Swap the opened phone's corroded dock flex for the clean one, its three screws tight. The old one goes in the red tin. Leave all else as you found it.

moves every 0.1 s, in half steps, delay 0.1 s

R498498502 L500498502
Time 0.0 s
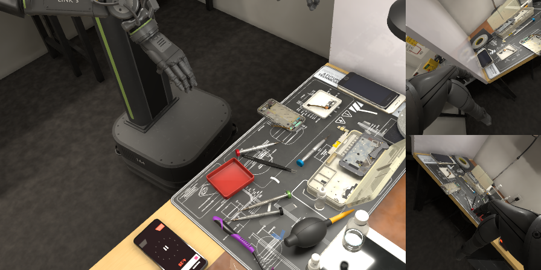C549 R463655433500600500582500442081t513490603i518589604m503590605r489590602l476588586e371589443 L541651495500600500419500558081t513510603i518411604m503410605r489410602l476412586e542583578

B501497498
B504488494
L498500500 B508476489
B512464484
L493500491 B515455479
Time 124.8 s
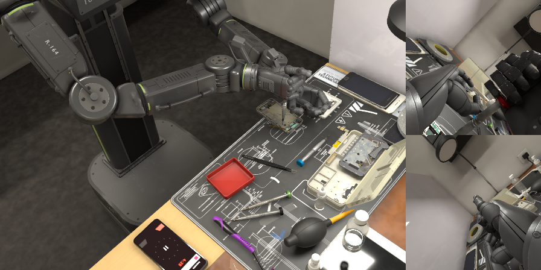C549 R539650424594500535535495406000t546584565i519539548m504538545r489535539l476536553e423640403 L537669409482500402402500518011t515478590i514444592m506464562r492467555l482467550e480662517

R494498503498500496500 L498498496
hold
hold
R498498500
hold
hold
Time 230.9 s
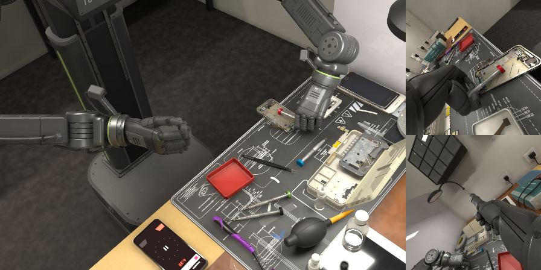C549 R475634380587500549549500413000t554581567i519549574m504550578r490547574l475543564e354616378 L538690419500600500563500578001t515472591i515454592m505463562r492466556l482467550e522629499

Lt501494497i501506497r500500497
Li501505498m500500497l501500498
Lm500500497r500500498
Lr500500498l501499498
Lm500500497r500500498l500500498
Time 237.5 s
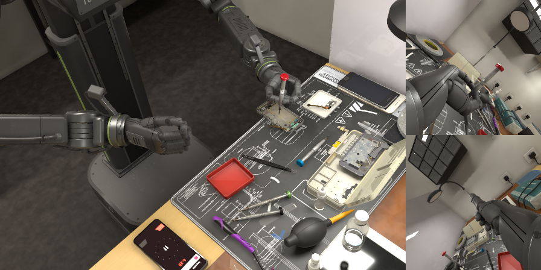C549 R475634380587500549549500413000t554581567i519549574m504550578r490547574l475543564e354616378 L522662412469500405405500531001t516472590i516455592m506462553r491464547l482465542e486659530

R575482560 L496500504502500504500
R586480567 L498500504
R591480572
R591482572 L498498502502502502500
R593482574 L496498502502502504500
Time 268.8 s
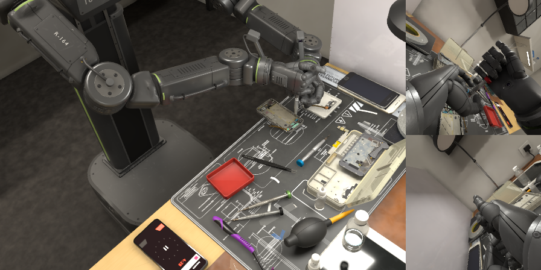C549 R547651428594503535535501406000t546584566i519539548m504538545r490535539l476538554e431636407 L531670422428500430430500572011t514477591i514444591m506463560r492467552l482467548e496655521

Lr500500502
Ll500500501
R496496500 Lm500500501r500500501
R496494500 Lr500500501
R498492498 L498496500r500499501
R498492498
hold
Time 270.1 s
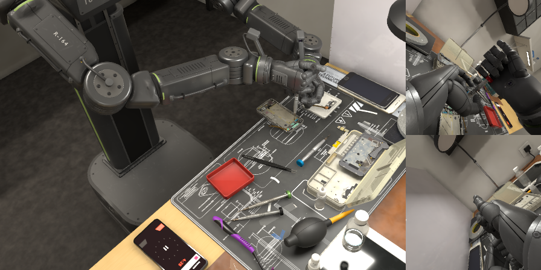C549 R547650427594503535535501406000t546584566i519539548m504538545r490535539l476538554e431636406 L531669422428500430430500572012t514478591i514443592m505463562r492466555l482467550e496655521

R498500500
R500500498
R500502498
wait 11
R498500500
hold
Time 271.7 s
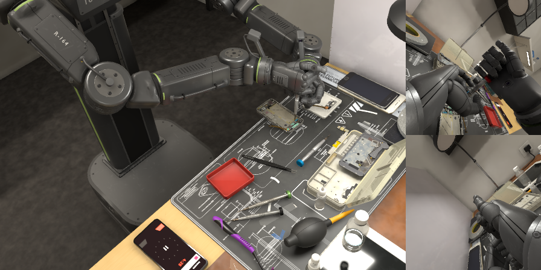C549 R547650427594503535535501406000t546584566i519539548m504538545r490535539l476538554e431636407 L531669422428500430430500572012t514478591i514443592m505463562r492466555l482467550e496655521

hold
R496498500
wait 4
R496500500
hold
R496502500
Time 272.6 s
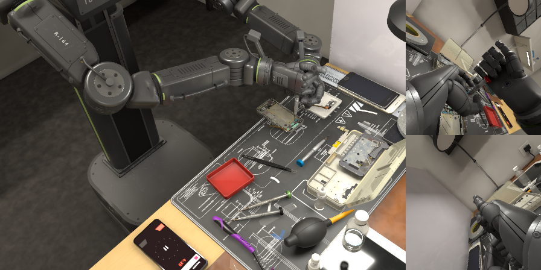C549 R547651427594503535535501406000t546584566i519539548m504538545r490535539l476538554e431636407 L531669422428500430430500572012t514478591i514443592m505463562r492466555l482467550e496655521

hold
hold
hold
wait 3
R498494500
R498492500
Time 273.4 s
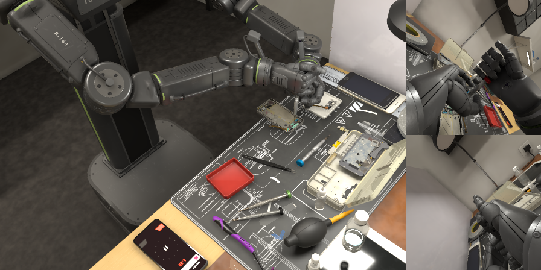C549 R547651427594503535535501406000t546584566i519539548m504538545r490535539l476538554e431636407 L531669422428500430430500572012t514478591i514443592m505463562r492466555l482467550e496655521

hold
hold
hold
hold
hold
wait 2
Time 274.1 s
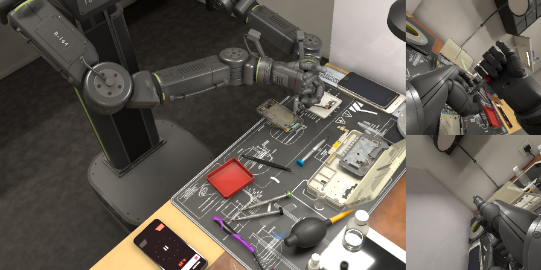C549 R547650427594503535535501406000t546584566i519539548m504538545r490535539l476538554e431636407 L531669422428500430430500572012t514478591i514443592m505463562r492466555l482467550e496655521

hold
hold
R498500500
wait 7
R498498498
R500496496
R500498496
hold
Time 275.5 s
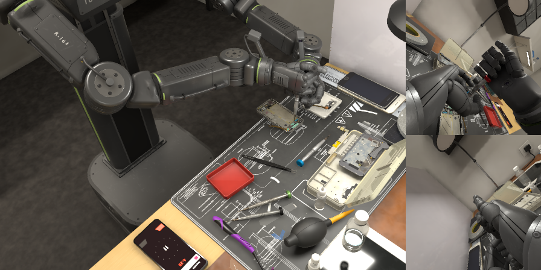C549 R547651427594503535535501406000t546584566i519539548m504538545r490535539l476538554e431636407 L531669422428500430430500572012t514478591i514443592m505463562r492466555l482467550e496655521

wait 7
R498498502
R498496504e506494499
R498498504
hold
hold
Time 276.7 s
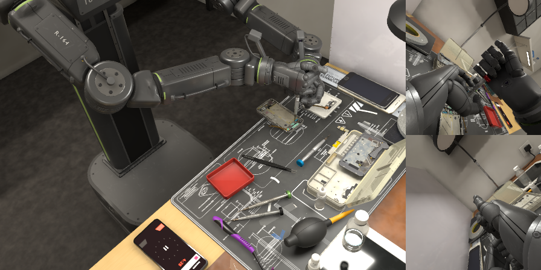C549 R547651427594503535535501406000t546584566i519539548m504538545r490535539l476538554e432635407 L531669422428500430430500572012t514478591i514443592m505463562r492466555l482467550e496655521

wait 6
R496498496
R495496494
R497498494
hold
hold
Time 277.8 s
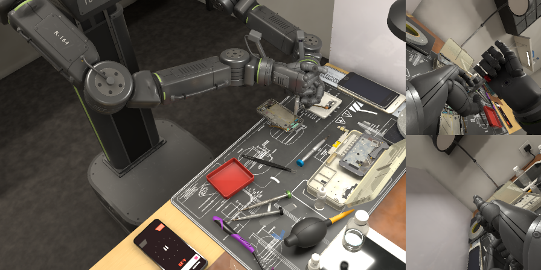C549 R547651427594503535535501406000t546584566i519539548m504538545r490535539l476538554e432635406 L531669422428500430430500572012t514478591i514443592m505463562r492466555l482467550e496655521

hold
hold
R496498500
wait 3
R498498502
R498496504
R499498506
hold
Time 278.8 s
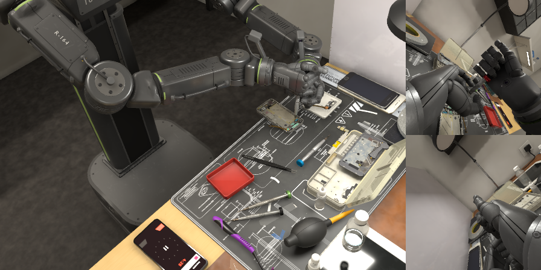C549 R547651427594503535535501406000t546584566i519539548m504538545r490535539l476538554e432635407 L531669422428500430430500572012t514478591i514443592m505463562r492466555l482467550e496655521

R496500502
hold
hold
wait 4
R498496498
R498494496
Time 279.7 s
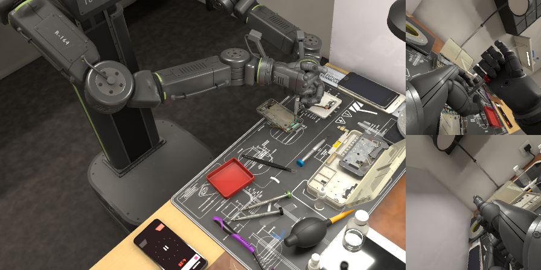C549 R547651427594503535535501406000t546584566i519539548m504538545r490535539l476538554e432635407 L531669422428500430430500572012t514478591i514443592m505463562r492466555l482467550e496655521

R498496496
hold
R498500498
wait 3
R496498500
hold
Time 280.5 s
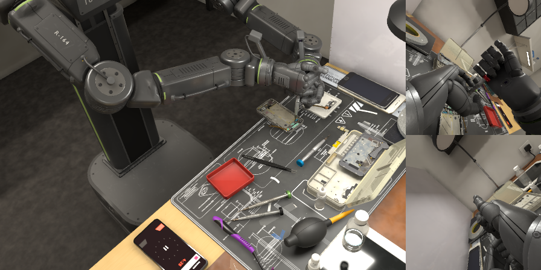C549 R547651427594503535535501406000t546584566i519539548m504538545r490535539l476538554e432635407 L531669422428500430430500572012t514478591i514443592m505463562r492466555l482467550e496655521

hold
R496496502
hold
hold
R498500502
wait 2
R496498500
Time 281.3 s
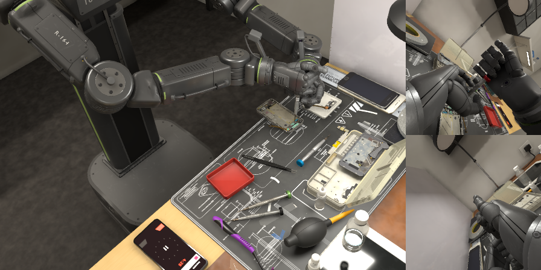C549 R547651427594503535535501406000t546584566i519539548m504538545r490535539l476538554e432635407 L531669422428500430430500572012t514478591i514443592m505463562r492466555l482467550e496655521

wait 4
R498496498
R498496496
hold
R496500496
hold
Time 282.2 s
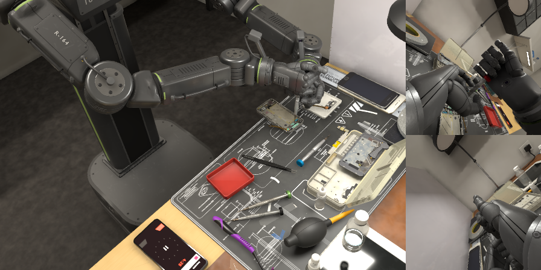C549 R547651427594503535535501406000t546584566i519539548m504538545r490535539l476538554e432635407 L531669422428500430430500572012t514478591i514443592m505463562r492466555l482467550e496655521

hold
R498498500
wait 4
R498496502
R498496504
hold
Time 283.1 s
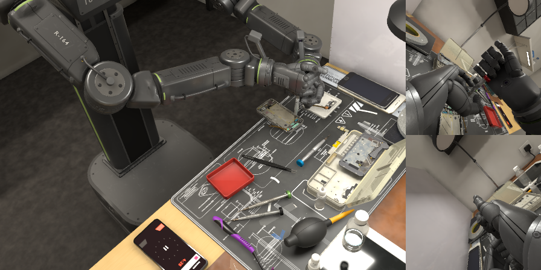C549 R547651427594503535535501406000t546584566i519539548m504538545r490535539l476538554e432635407 L531669422428500430430500572012t514478591i514443592m505463562r492466555l482467550e496655521

R498498502
hold
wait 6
R496502502
hold
R496502502
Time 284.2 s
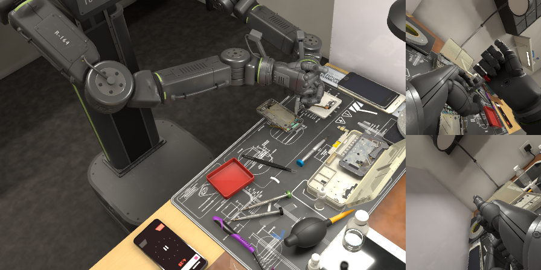C549 R548651427594503535535501406000t546584566i519539548m504538545r490535539l476538554e432636407 L531669422428500430430500572012t514478591i514443592m505463562r492466555l482467550e496655521

hold
hold
hold
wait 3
R498496500
R498494500
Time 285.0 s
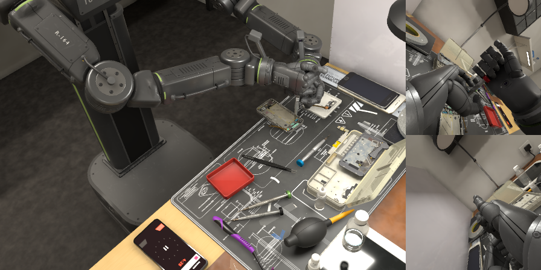C549 R547651427594503535535501406000t546584566i519539548m504538545r490535539l476538554e432636407 L531669422428500430430500572012t514478591i514443592m505463562r492466555l482467550e496655521

hold
hold
R496496500
hold
hold
hold
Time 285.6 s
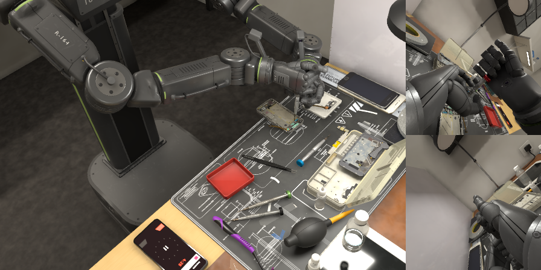C549 R547651427594503535535501406000t546584566i519539548m504538545r490535539l476538554e432636407 L531669422428500430430500572012t514478591i514443592m505463562r492466555l482467550e496655521

hold
R498498498
hold
R498500498
hold
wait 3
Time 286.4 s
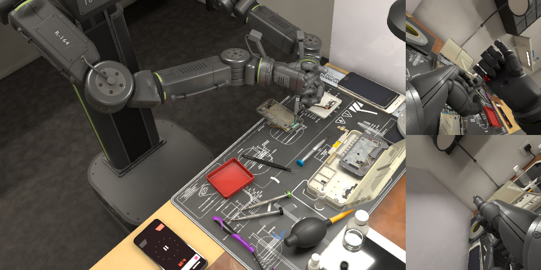C549 R548651427594503535535501406000t546584566i519539548m504538545r490535539l476538554e432636407 L531669422428500430430500572012t514478591i514443592m505463562r492466555l482467550e496655521

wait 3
R496496500 L498496500
R496494500
R498492500 L500494500
R498492500 L500494500
L500494500
hold
hold
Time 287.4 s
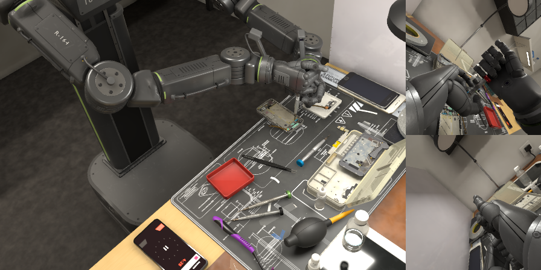C549 R548650427594503535535501406000t546584566i519539548m504538545r490535539l476538554e432635407 L532669421428500430430500572012t514478591i514443592m505463562r492466555l482467550e497655521

hold
Lt500495500i501505500
hold
Li501505500
Li500505500
Li500505500
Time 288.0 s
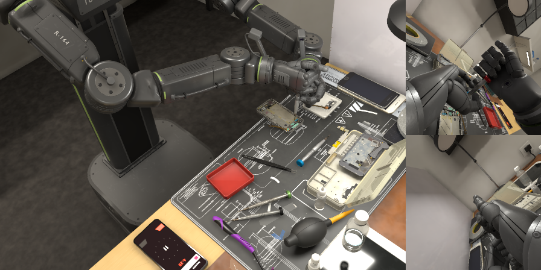C549 R548650427594503535535501406000t546584566i519539548m504538545r490535539l476538554e432635407 L532669421428500430430500572005t514473591i515448592m505463562r492466555l482467550e497655521

Lt500499500i500505500
Lt500498500i501505500
Lt500497500i501505500
Lt500498500i500501500
Lt500498498i500502498m500500499
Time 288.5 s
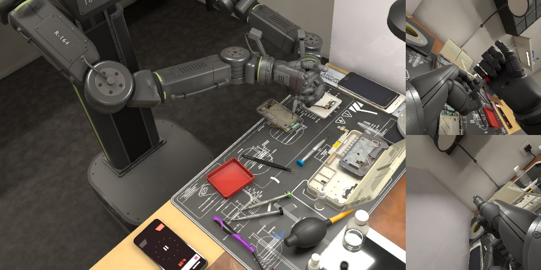C549 R548650427594503535535501406000t546584566i519539548m504538545r490535539l476538554e432635407 L532669421428500430430500572001t514472591i516454593m505463562r492466555l482467550e497655521

Lt501495497i501505496m500500497r500500498l501500498
hold
Lt501495498i501506497m500500497r500500497
Lm500500497l501500498
Lr500500498
Lm500500497r500500498l500500498
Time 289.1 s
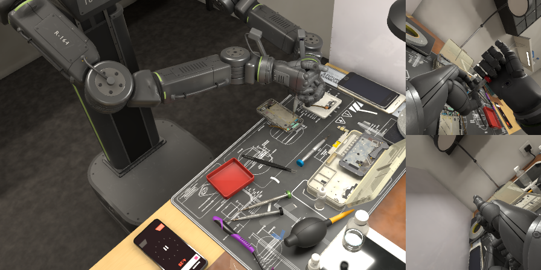C549 R548650427594503535535501406000t546584566i519539548m504538545r490535539l476538554e432635407 L532669421428500430430500572000t515471590i516454592m505463558r492466552l483467547e497655521

Lr500500498l500500498
hold
Lm500500498r500500498l500500498
L498498500498500496500
L500498498497500492500
L500498498495500491500m500499498r499499498l500499499
L500498498495500491500
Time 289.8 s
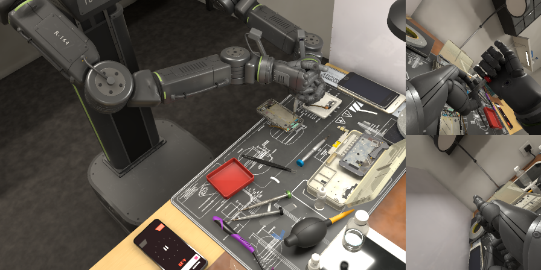C549 R548650427594503535535501406000t546584566i519539548m504538545r490535539l476538554e432635407 L532669421428501430430503572000t515471590i516454592m505463554r492466549l482467544e497655521

L500498498493500491500
L500498498495500493500
L500498498495500494500
hold
hold
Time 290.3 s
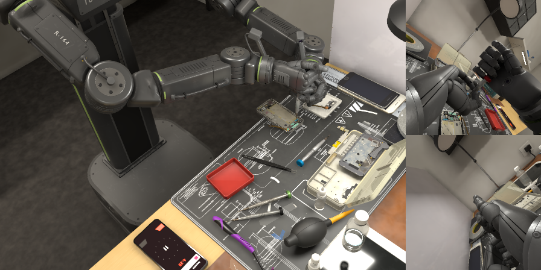C549 R548650427594503535535501406000t546584566i519539548m504538545r490535539l476538554e432635407 L532669421428502430431509572000t515471590i516454592m505462553r491465548l482466543e496655519

hold
Ri501501498m500501498r499501499
Rt502499500i500500503m500500504r500500505l500501500
Rt506497501i500501511m500504516r500502518l500501502
Rt508496501i500506519m500507524r500508527l499502504
Rm500508521r500509523
Ri499505509m500505512r500507513l500502503
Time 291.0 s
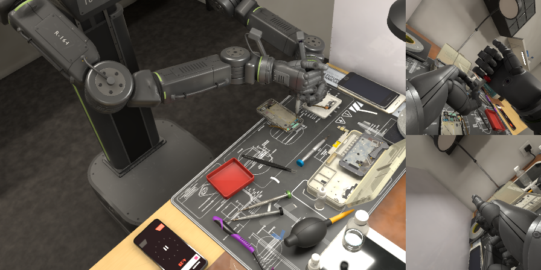C549 R548650427594503535535501406000t550582567i519540557m504539558r490536554l476539556e432635407 L532669421428502430431509572000t515471590i516454592m505462553r491465548l482466543e496655519

Ri499503504r500504504
Ri500502502m500503503r500501501l500501501
hold
Ri500501501m500502501
hold
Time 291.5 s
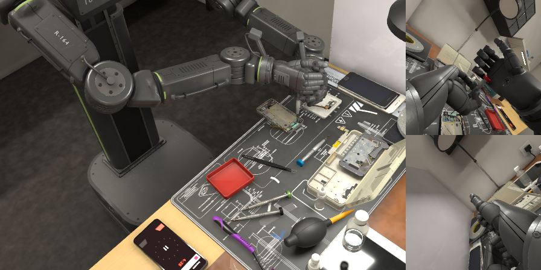C549 R548650427594503535535501406000t554580567i519546568m504546571r490543567l476541559e432635407 L532669421428502430431509572000t515471590i516454592m505462553r491465548l482466543e496655519

hold
R494496503498500498500
R493494507494500497500
R493494509491500495500
R493494509491500495500
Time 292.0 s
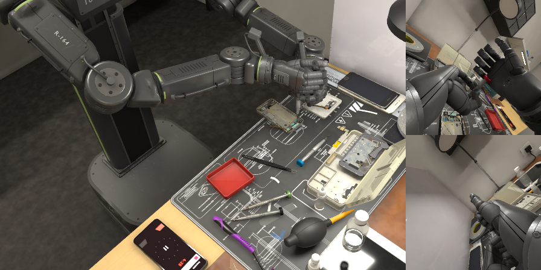C549 R547650428594503535535500406000t554580567i519546568m504547571r490543567l475541559e432636407 L532669421428502430431509572000t515471590i516454592m505462553r491465548l482466543e496655519

R495494507495500494500
hold
hold
R496498500
hold
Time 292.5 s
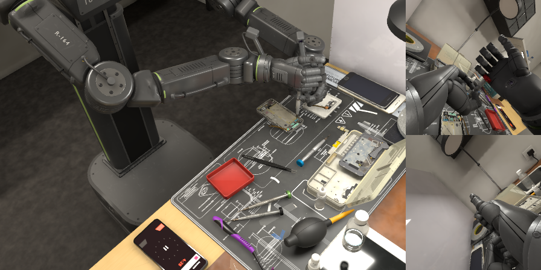C549 R547649429594501535535495406000t554580567i519546568m504547571r490543567l475541559e431636407 L532669421428502430431509572000t515471590i516454592m505462553r491465548l482466543e496655519

hold
hold
hold
hold
hold
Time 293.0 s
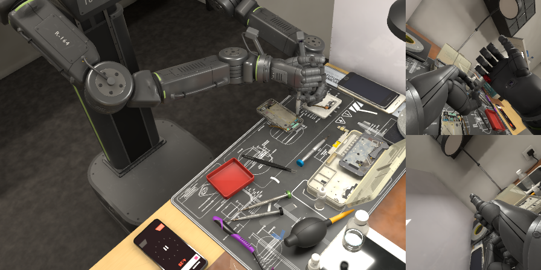C549 R547649429594501535535495406000t554580567i519546568m504547571r490543567l475541559e431636407 L532669421428502430431509572000t515471590i516454592m505462553r491465548l482466543e496655519

R498500502496500500500i500495491m500494490r500495490l500497492
R498502502492500501500
Ri500495491m500495490r500496490l500497492
Ri500500501m500500501r500500501l500500501
Rt499501500i501500500m500501500r500501500l500501500
Rt498501500i500500499m500500499r500500499l500501500
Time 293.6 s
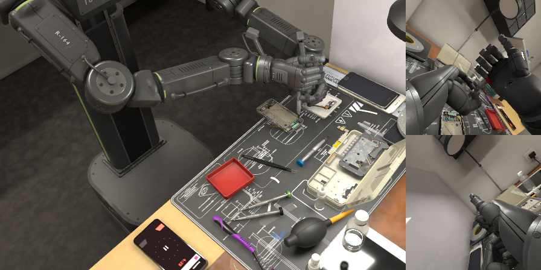C549 R547649429594503534535492406000t554580567i519541559m504541561r490539557l476537552e432636407 L532669421428502430431509572000t515471590i516454592m505462553r491465548l482466543e496655519

Rt496502499i500500499m500500498r500500499l500500499
R498498500500500500500i500500498m500500498r500500499
Rt496502499i500500498m500500498r500500499
Rt496501499m500500497r500500498l500500499
Ri500500498r500500498
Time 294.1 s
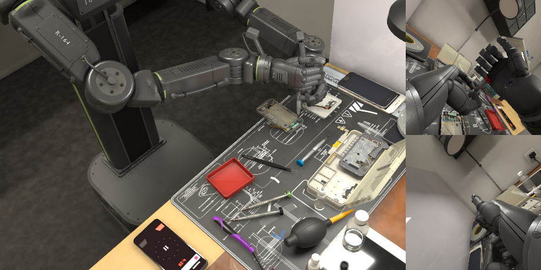C549 R547649429594503534535492406000t550582566i519541558m504542560r490539557l476538553e432636407 L532669421428502430431509572000t515471590i516454592m505462553r491465548l482466543e496655519

Rt497501500i500500498m500500497r500500498
Ri500500498r500500498
Rt499501500i500500498m500500497r500500498
Ri500500498r500500498
Ri500500498m500500498r500500498
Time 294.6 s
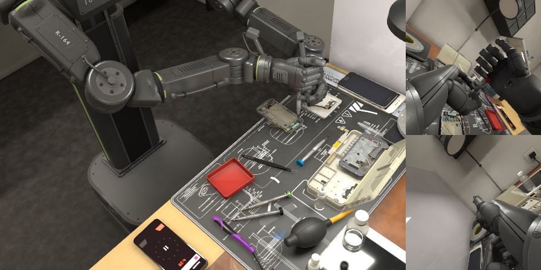C549 R547649429594503534535492407000t546584566i519541555m504542556r490539553l476538553e432636407 L532669421428502430431509572000t515471590i516454592m505462553r491465548l482466543e496655519

Ri500500498m500500498r500500498
Ri500500498m500500498r500500498
Ri500500498m500500498
Ri500500498m500500498r500500498
Rm500500498
Ri500500498m500501498
Rm500501498r500500498
Ri500501498m500501497
Ri500501498
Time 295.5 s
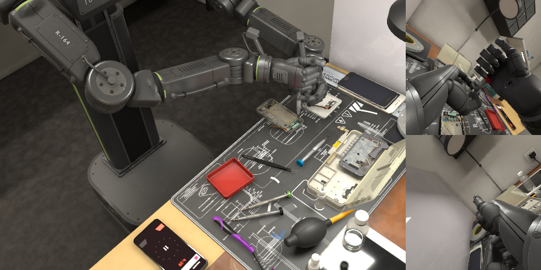C549 R547649429594503534535492407000t545584565i519541551m504541552r490539549l476538553e432636407 L532669421428502430431509572000t515471590i516454592m505462553r491465548l482466543e496655519

Rr500501498
Ri500501498m500501497
hold
Ri501501498m500501497r500501498
hold
Ri501501498m500501497
Ri500501498r500501498
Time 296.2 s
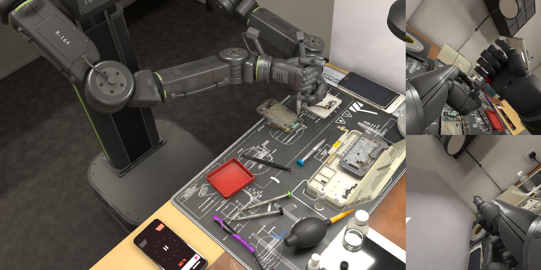C549 R547649429594503534535492406000t545584565i520540549m504539549r490538547l476538553e432636407 L532669421428502430431509572000t515471590i516454592m505462553r491465548l482466543e496655519

Lt501496498i501503499r500499500l500499500
Ri500501498m500501497 Lt500499499i500501499
Rr499501498 Lt500501500i500499500r500501500l500501500
Lt500501500r500501500l500501500
Rm500501497 Lt500502500i500498500
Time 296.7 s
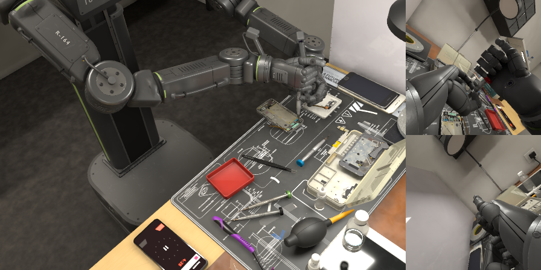C549 R547649429594503534535492406000t545584565i519539547m504538546r489537546l476538553e432636407 L532669421428502430431509572002t514472590i516453592m505462553r491466548l482466543e496655519

Rr500501498 Lt500503500i499498500
Lt500506500i499492499m500500501r500500501l501500501
Lt500506500i499491500m500501505l501500503
Rr500501498 Lt500503500m500500505r500500505
Lm500500505l500501505
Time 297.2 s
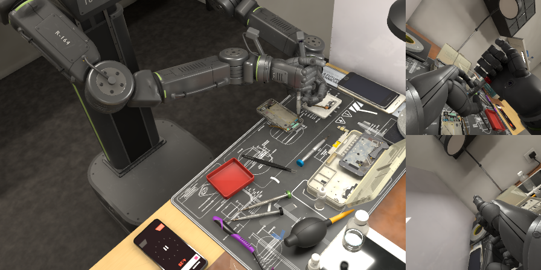C549 R547649429594503534535492406000t545584565i519539547m504537544r490537545l476538553e432636407 L532669421428502430431509572011t514478590i515445591m505463555r492466549l482467545e496655519

Rr500501498 Lm500500505r500500503
Rr500501498 Lr500500502
Lm500501503r500500502
Rr500501498 Ll500500501
L498498502r500500502
Rr500501498 L503498508502494504500m500500501
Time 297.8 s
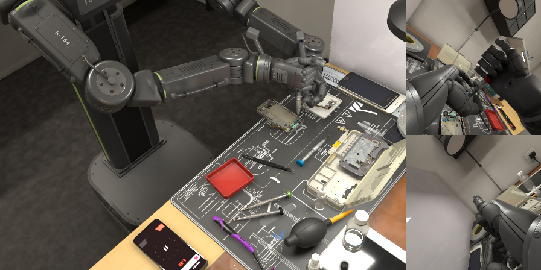C549 R547649429594503534535492406000t545584565i519539547m504537544r490536543l476538553e432636407 L532669421428502430431509572012t514478590i514443592m505463562r492466554l482468549e496655519

L506500513507486509500
Rr500501498 L508500517508482513500
L508500519508478513500
Rr500501498 L514500517505472509500
L524498513502466504500
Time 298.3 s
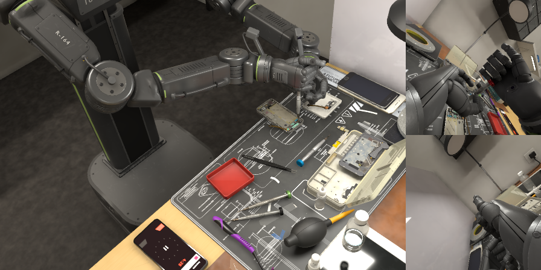C549 R547649429594503534535492407000t545584565i519539547m504537544r490536541l476538553e432636407 L535669424436500423423501564012t514478590i514443592m505463563r492466555l482468550e494656523

Rr500501498 L535498506500462502500
L542498495500460500500
L545498485500458500500
Rr500501498 L540500479500458500500
L525500471500458500500
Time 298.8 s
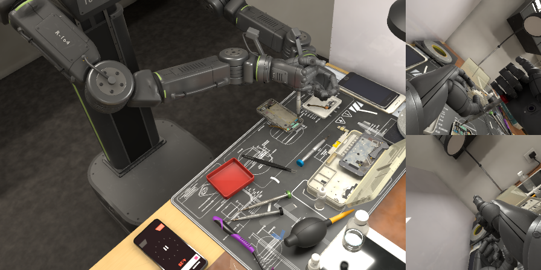C549 R547649429594503534535492406000t545584565i519539547m504537544r490535540l476538553e432636407 L544669423460500408408500540012t514478590i514443592m505463563r492466555l482468550e489658525

L508498463500460500500
L495500452500472500500
L488502449500484500500
L488502461
hold
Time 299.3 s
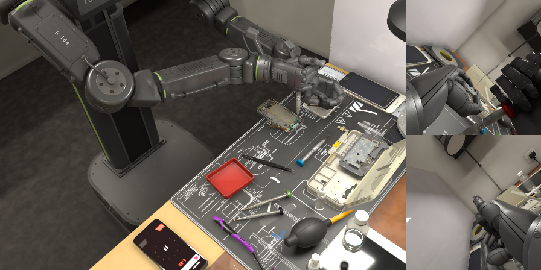C549 R547649429594503534535492406000t545584565i519539547m504537544r490535539l476538553e432636407 L546669414481500402402499519012t514478590i514443592m505463563r492466555l482468550e482661517

hold
hold
L498498500
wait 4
R496498498504500502500 L496498498
R495498494506500503500e499492492 L496500496
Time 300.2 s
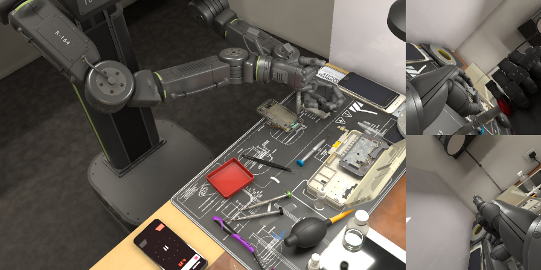C549 R547649429594503534535492406000t545584565i519539547m504537544r490535539l476538553e432636407 L546670412481500402402499519012t514478590i514443592m505463563r492466555l482468550e482661515

R495498491511500505500 L494498499e502498498
R495498491511500505500 L492498501e500500502
R495498493 L490498503e501500506
R497498494506500503500 Le498502502
R498498496
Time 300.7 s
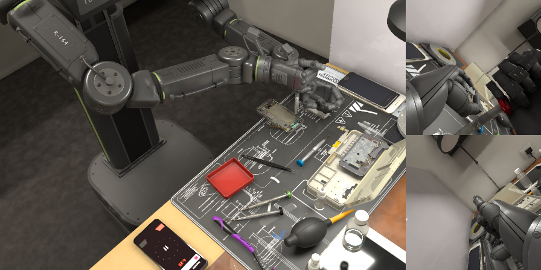C549 R546649428594504535535499406000t545584565i519539547m504537544r490535539l476538553e431635406 L545670412481500402402499519012t514478590i514443592m505463563r492466555l482468550e482661515

L496498500
hold
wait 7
R496500502
R496502502
hold
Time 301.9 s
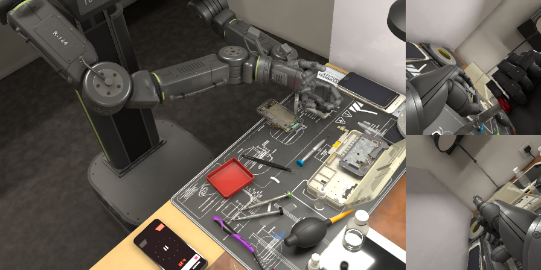C549 R546650427594504535535501406000t545584565i519539547m504537544r490535539l476538553e431635405 L544670412481500402402499519012t514478590i514443592m505463563r492466555l482468550e481662515

hold
R498500500
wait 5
R496500500
hold
hold
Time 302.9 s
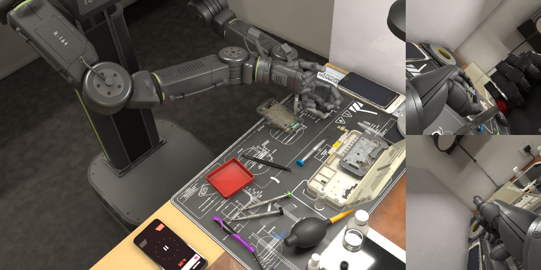C549 R546650428594504535535501406000t545584565i519539547m504537544r490535539l476538553e431635406 L544670412481500402402499519012t514478590i514443592m505463563r492466555l482468550e481662515

R498500500
hold
hold
hold
hold
